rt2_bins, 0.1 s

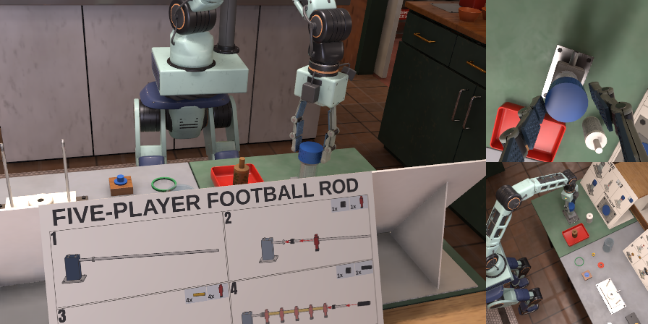R 595 175 127, 1 0 -100, 81 59 1, 66. Camera 1568 -290 686, -83 26 -50, 26 96 7

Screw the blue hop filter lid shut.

0 128 128 128 128 128 171 133
